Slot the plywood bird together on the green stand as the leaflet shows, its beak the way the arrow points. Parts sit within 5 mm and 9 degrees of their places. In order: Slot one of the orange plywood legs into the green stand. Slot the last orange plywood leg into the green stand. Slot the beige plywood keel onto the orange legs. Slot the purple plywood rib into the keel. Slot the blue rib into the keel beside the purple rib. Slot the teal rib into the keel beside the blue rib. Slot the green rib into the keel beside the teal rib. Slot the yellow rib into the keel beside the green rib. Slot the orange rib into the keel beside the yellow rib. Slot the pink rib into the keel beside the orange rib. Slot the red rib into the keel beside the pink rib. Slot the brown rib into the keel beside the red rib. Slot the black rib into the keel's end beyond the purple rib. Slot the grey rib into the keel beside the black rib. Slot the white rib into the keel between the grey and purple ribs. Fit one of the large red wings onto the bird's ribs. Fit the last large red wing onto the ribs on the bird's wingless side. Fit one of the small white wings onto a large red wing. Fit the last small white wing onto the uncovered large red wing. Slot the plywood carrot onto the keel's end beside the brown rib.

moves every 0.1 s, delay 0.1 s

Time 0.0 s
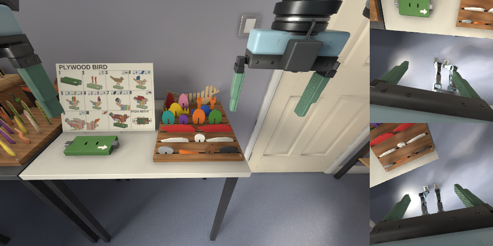C536 R537537310500600499599500486110e596502265 L435530298500600500599500487110e378489247 E508536

hold
R500498500e500502502 L500498500
R500493499e501505506 L500493500e502490496
R500486499e500504509 L500486499e503482493
R500480500e498499508 L500480499501500500500e503477493
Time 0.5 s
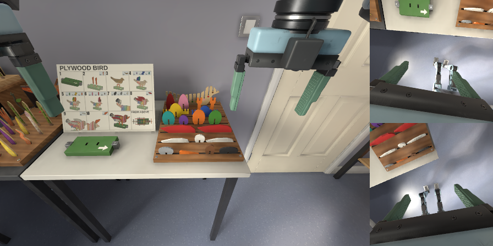C536 R537537310500600499599500486110e596505266 L435529299500600500599500487110e379489247 E508536

R500475500501500500500e496494507 L500475499e504474493
R500472499e496491505 L500473500e505473494
R500476499e496489503 L500476500e504475495
R500479500e496487502 L500479500e503477496
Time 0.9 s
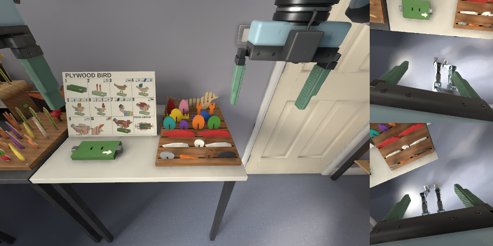C536 R538534312500600500599500486110e595512272 L436527301500600501599500487110e381487247 E508536

R500479500e496487501 L500479499e502478496
R500480500e497486501 L500480499e502478496
R500480500e497485500 L500480499501500500500e502477496
R500479499e497484499 L500479500e502476495
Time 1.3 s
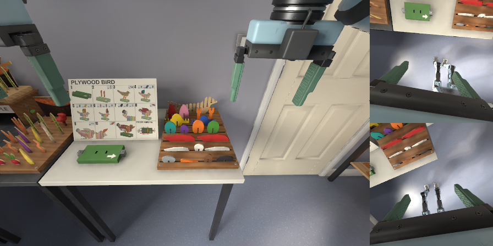C536 R538535315500600500599500486110e594515275 L436528303500600501599500487110e383487248 E508536

R500479499501500500500e497482498 L499479500e502476496
R500479500e497480496 L500479500e503475496
R500479500e496479495 L500480500e503475496
R500481500e496480495 L500480500e503475496
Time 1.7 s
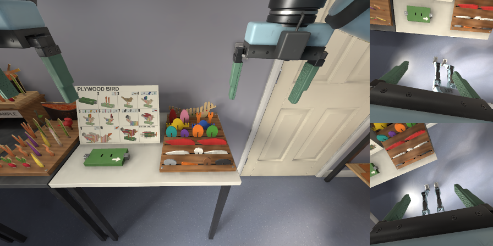C536 R539535319500600501599500486110e593518279 L437529308500600502599501487110e384487251 E508536

R500483501e496481495 L500482500e503475496
R500486501499500500500e496482494 L500485501499500500500e504475497
R500492502e496485494 L500491502e504478499
R500500503499500500500e498494497 L500499503499500500500e502489502
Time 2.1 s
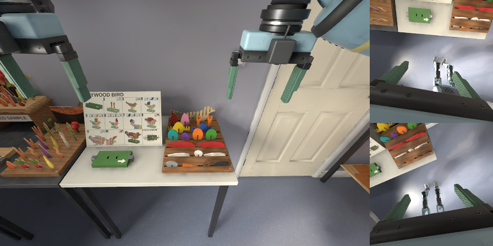C536 R539539326500600500599500486110e593520283 L438532315500600501599500487110e387487256 E508536

R500503502499500500500
L500502501
hold
hold
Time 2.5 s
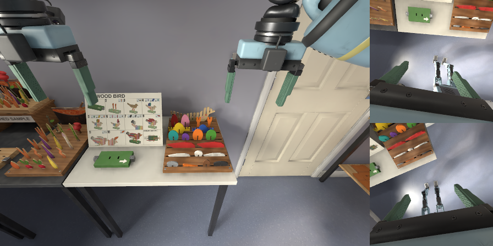C536 R540543329500600499599500486110e592521284 L438535317500600500599500487110e388486258 E508536

hold
R500499500 B502500504
B506502513
B512504524
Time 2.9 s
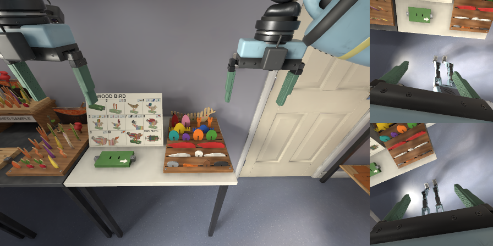C536 R540542329500600499599500486110e592521284 L438535317500600500599500487110e388486259 E508536

B518505536
B523506547
B527508556
B530510563
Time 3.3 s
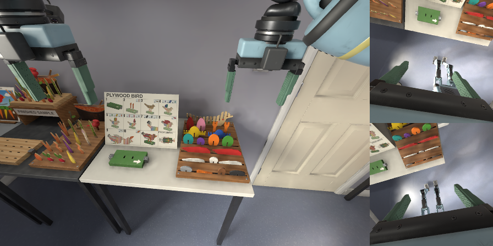C536 R540542329500600499599500486110e594521281 L438535317500600500599500487110e388486259 E508536

B533511569
B536511574
B537512577
B537512578
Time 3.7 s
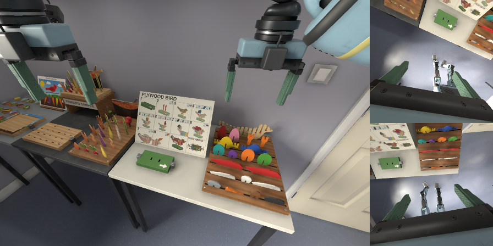C536 R540542329500600499599500486110e594521279 L438535317500600500599500487110e389486259 E508536

B537512577
B536512575
B533511570
B530510564
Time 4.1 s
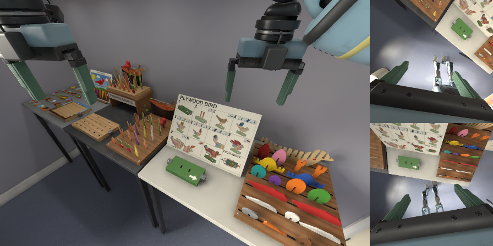C536 R540542329500600499599500486110e594521280 L438535317500600500599500487110e389486259 E508536

B527508556
B523507547
B518505537
B512503526
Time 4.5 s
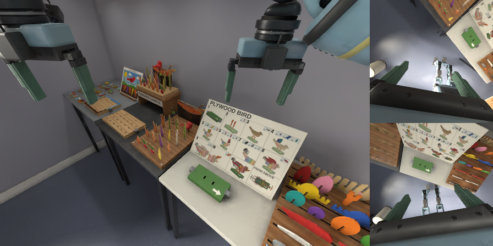C536 R540542329500600499599499486110e593521282 L438535317500600500599500487110e388486258 E508536

B507502514
hold
hold
hold
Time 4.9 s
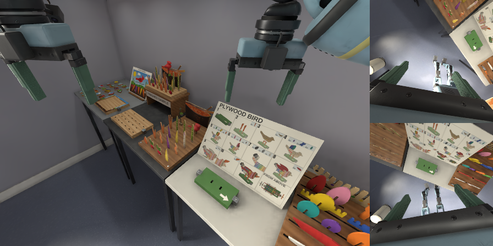C536 R540542329500600499599499486110e592521284 L438535317500600500599500487110e388486258 E508536

L500500500
hold
hold
hold
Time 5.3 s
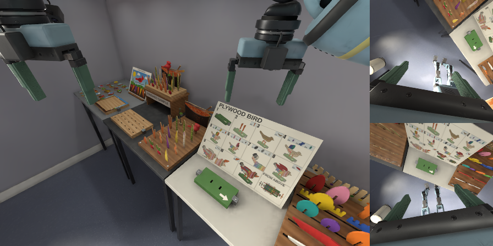C536 R540542329500600499599500486110e592521284 L438535317500600500599500487110e388486258 E508536

hold
E493499
E470496
E438493
E407489
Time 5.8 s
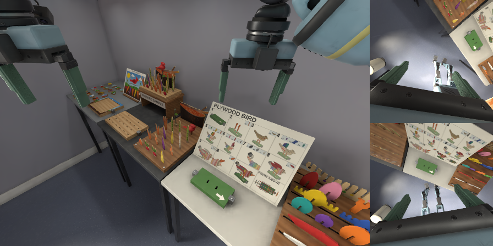C536 R533542331500600499600500493110e588521290 L432535313500600500600500493110e386486251 E504536

E390487
E392487
E414490
hold
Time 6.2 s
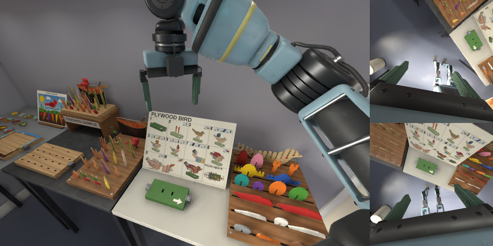C533 R485544335501600500593500536110e553522322 L402536276500600500593500537110e387487200 E479533

hold
hold
hold
hold
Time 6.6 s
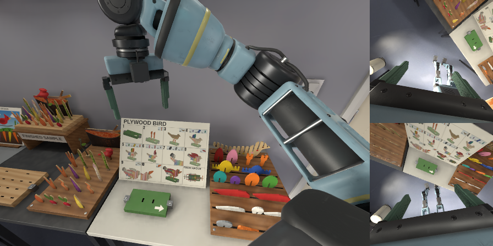C532 R472544333501600500588500548110e540523328 L397537263500600500588500548110e391488186 E472532

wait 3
R499500501
R498501503501500501500
R496502505503500503500
R495502508504499504500
R493502511505499505500
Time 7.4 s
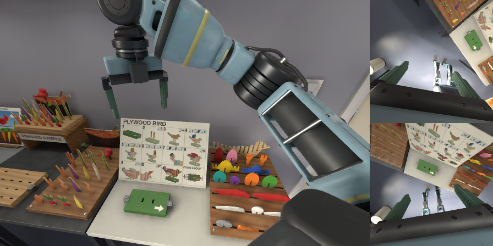C532 R471544334499600502588500547110e541523328 L397537263500600500588500548110e391488186 E472532

R492503514507499506500e506499501
R490503516509498507500e508499501
R489501519510497508500e507499501
R488500522511496509500e509499501
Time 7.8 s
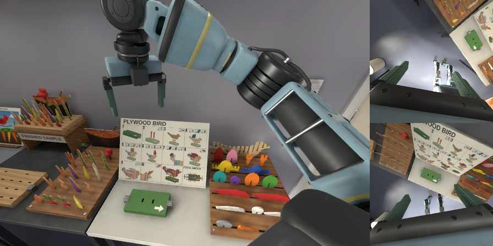C532 R467545340490599512587503550110e543523329 L397536263500600500588500548110e391488186 E472532

R487499524513495509500
R486497526515495510500
R485495528517494510500e511502502
R486492529519492510500e512501502
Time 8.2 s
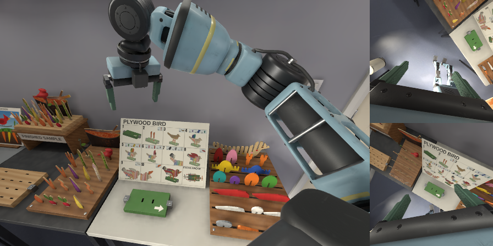C532 R462545350475593529583505556110e546524330 L396537263500600500588500548110e391488186 E472532

R486488529521490510500e513502502
R486484529523489509500e514500501
R486482527525488508500e514501501
R487479524526487508500e515504502
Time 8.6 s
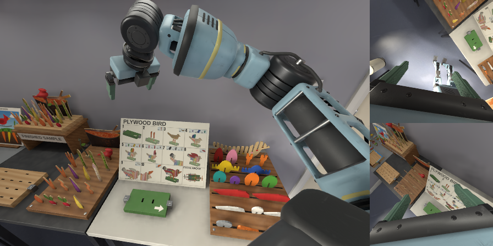C532 R455540363457575550573496568110e551524330 L397536263500600500588500548110e391488186 E472532

R487476521528485507500e517502501
R489475518530485505500e516503501
R491471514531484504500e516504501
R493471510532483503500e517505501
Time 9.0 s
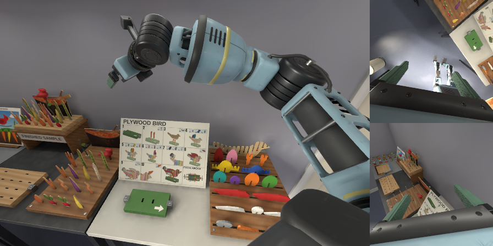C532 R450530372439546564559472576110e558525331 L397536263500600500588500548110e391488186 E472532

R497472508534484501500e518507501
R500472504536485500500e518508501
R503476502538485498500e518510501
R507479501539486496500e520510500
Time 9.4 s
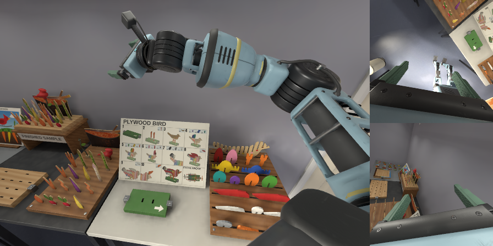C532 R448518376422512562542436565110e565527331 L397536263500600500588500548110e391488186 E472532

R511483500540487494500
R515494501540489492500
R518501501540490490500
R520509502540491487500
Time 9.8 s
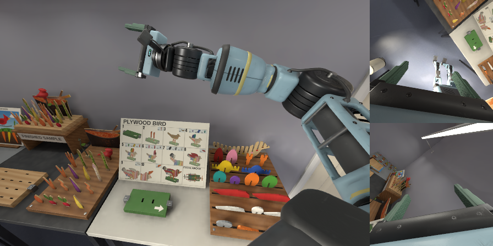C532 R452511376411487544525406523110e574532331 L397536263500600500588500548110e391488186 E472532

R522519503539492484500
R525529504537493482500
R527538505535493480500e520512495
R530546507534492477500e519514495
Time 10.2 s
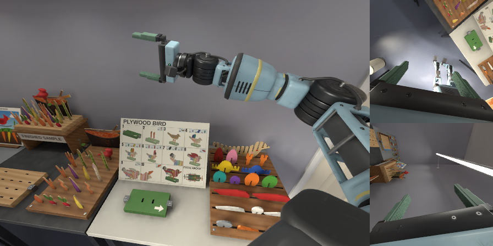C532 R462519378404489525503406467110e583536330 L397536263500600500588500548110e391488186 E472532

R534553509532492475500e519512494
R539559511528492473500e519510493
R544561512525492472500e517508493
R549563513523492471500e516508493
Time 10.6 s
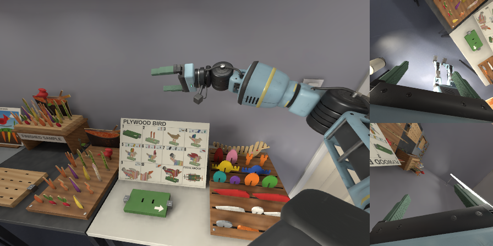C532 R477541381402516514479436426110e591542327 L397536263500600500588500548110e391488186 E472532

R554563513520491471500e516507492
R559562512516491470500e515507492
R563557511512492470500e514506492
R566553509509492471500e514505492
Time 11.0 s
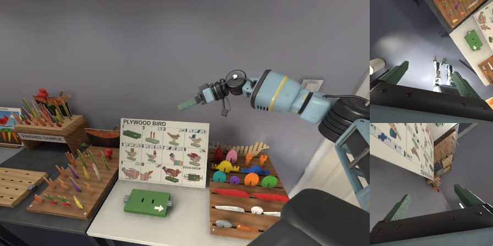C532 R500569387416553512470473408110e598546324 L396537263500600500588500548110e391488186 E472532

R568549507507492472500e513505492
R568543504505493473500e513505491
R567535502503494474500e511502492
R565533499500495475500e509503494
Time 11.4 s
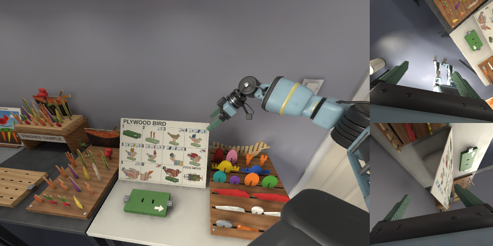C532 R530590390443581511475496403110e604548320 L397536263500600500588500548110e391488186 E472532

R561526498499495478500e509503493
R557520497498496480500e507503495
R552515495498497482500
R547513494497498484500
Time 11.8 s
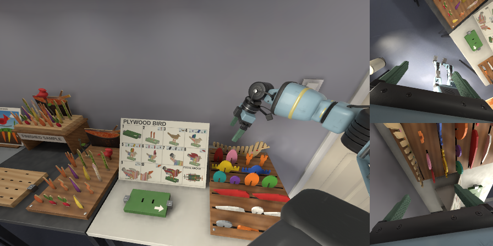C532 R557602389472596507483503402110e608549317 L397536263500600500588500548110e391488186 E472532

R540508494497498487500
R534507494497498489500
R527506495497499491500
R520504496498499493500
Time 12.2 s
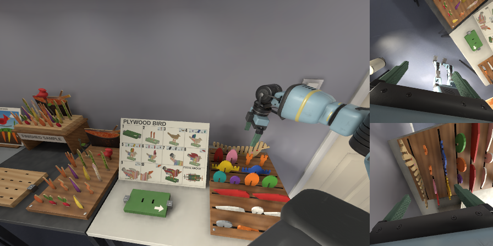C532 R575606386492600503487501401110e611549315 L397536263500600500588500548110e391488186 E472532

R514502497499499495500
R507500498499500497500
hold
R500500500
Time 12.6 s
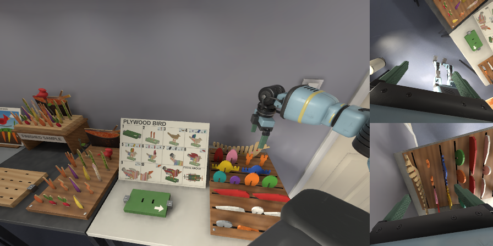C532 R582607385500600500488500401110e612550314 L397536263500600500588500548110e391488186 E472532

hold
hold
R500507500500500500460 L503500491e494506492
R500515500500500500460 L505500482e489512484
R499518500500500500460 L505500478e491511481
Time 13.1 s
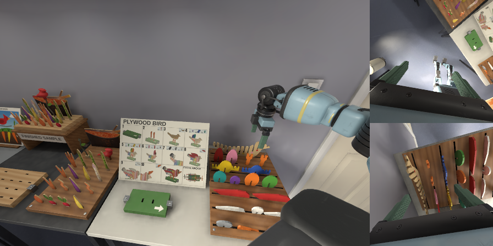C532 R582608385500600500487500401103e612550314 L397536262500600500588500548110e390489184 E472532

R499518500500500500460 L504500479
R500518500500500500460 L504500485
R501518500500500500468 L503500491
R500518501 L501500496
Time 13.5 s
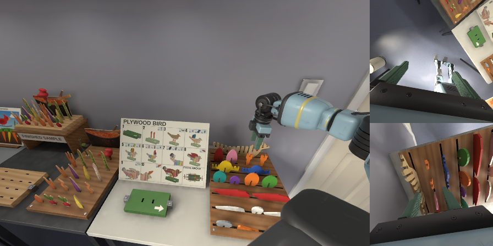C532 R582616385500600500487500401045e611552315 L399537253500600500588500548110e388492177 E472532

R499518500
R499515500 L500500500
R500511500
R500507500
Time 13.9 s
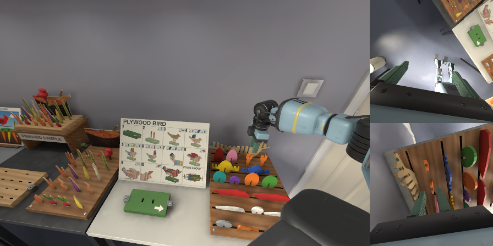C532 R582624385500600500487500401028e610554315 L399537252500600500588500548110e387493176 E472532

R500504500 L500500500
R500502500
hold
hold
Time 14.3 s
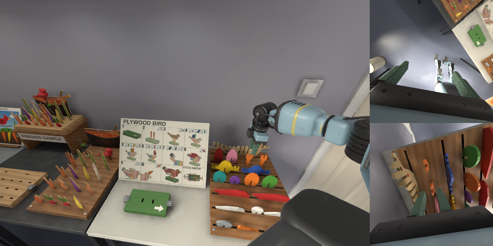C532 R582626385500600500487500401028e610554316 L399537252500600500588500548110e387493176 E472532

hold
hold
R498507500
R496515500500500501500
R496519500
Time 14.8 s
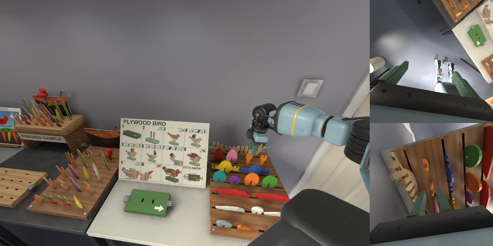C532 R581628385500600500487500401028e610555316 L399537252500600500588500548110e387493176 E472532

R497519500
R498516500
R500512500
R500508500
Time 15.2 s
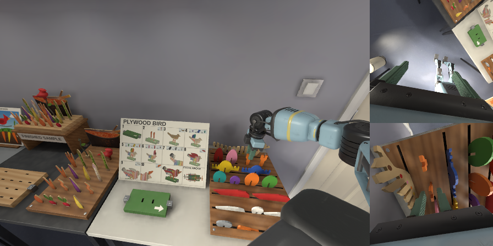C532 R580635385499600500487500401028e608557317 L399537252500600500588500548110e387493176 E472532

R500504500
hold
R500500500500500500472
hold
